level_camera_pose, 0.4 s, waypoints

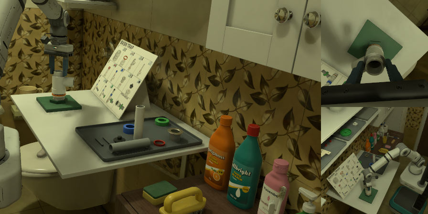R -398 378 1487, 0 100 0, -95 0 30, 50. Base. Camera 525, 3 31 95, 100 -9 0
R401595622500600500405500530050 B500500500

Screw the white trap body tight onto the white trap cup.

R401595622500600500405500530029
